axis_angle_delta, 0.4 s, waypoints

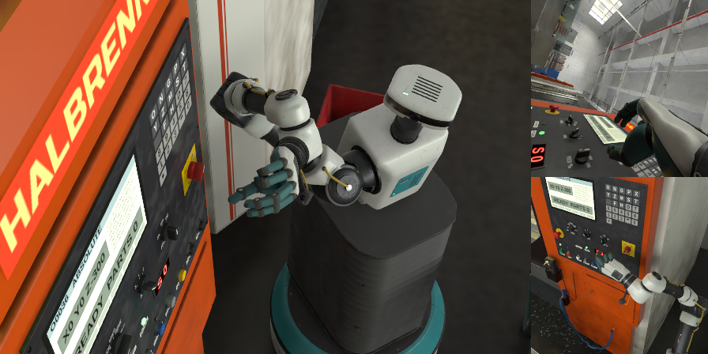R 302 -545 1486, 9 -99 12, 85 14 50, 39, tips 15 20 124, 24 74 125, 6 74 125, -9 40 66, -21 39 59. Camera 1087 -936 2704, -53 29 -79, 48 87 0

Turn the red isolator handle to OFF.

position: -6.1 -1.0 -1.3; rotation: -0.29 0.15 -0.94 24.1; gripper: 3.9; thumb: 0.0 0.0 0.0; ring: 0.0 0.0 0.0; little: 0.0 0.0 0.0
